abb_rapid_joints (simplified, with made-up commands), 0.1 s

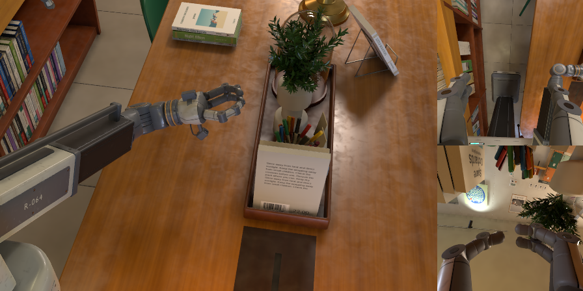R joints 14 63 198 -114 -79 18, 617 -532 245, 13 -95 27, 97 6 -24, 15, tips 0 -17 129, 12 15 130, -12 16 131. L joints -21 111 237 0 -111 111, 627 -47 446, 0 0 -100, 0 -100 0, 126, tips 0 75 145, 12 -74 147, -12 -74 147. Torso joints 691. Camera -270 -619 1101, 65 10 -75, 16 -99 1
T_ROB_R: MoveAbsJ [13.6,62.9,197.7,-114.3,-79.2,17.8], v10, fine, tool0;
T_ROB_R: g_MoveTo 15.3;
T_ROB_R: Set_thumb [0.0,-16.8,129.3];
T_ROB_R: Set_index [11.5,15.3,130.1];
T_ROB_R: Set_middle [-11.5,16.0,131.2];
T_ROB_L: MoveAbsJ [-20.6,110.5,237.0,0.0,-110.6,110.7], v10, fine, tool0;
T_ROB_L: g_MoveTo 126.1;
T_ROB_L: Set_thumb [0.0,75.2,145.4];
T_ROB_L: Set_index [11.5,-74.1,146.5];
T_ROB_L: Set_middle [-11.5,-74.1,146.5];
Set_torso [691.0];

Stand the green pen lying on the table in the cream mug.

Stop;
